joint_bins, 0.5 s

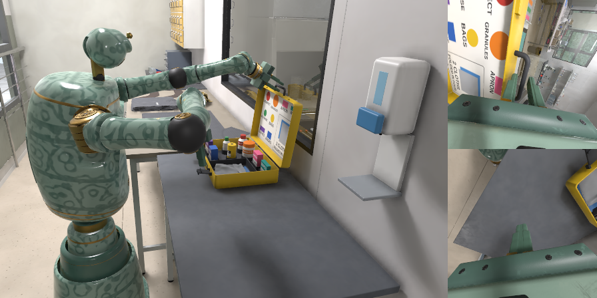R joints 113 46 -93 130 -126 115 -100, 407 -182 203, 16 -10 -98, 57 82 1, 0. L joints 108 12 -74 43 68 -65 -37, 824 169 379, 86 1 -50, 50 -1 86, 22. Torso joints 276. Base. Camera 206 -1160 663, 25 89 -38, 97 -26 3

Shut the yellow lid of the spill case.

128 128 128 128 128 128 128 0 128 126 128 124 128 130 126 50 128 128 128 128
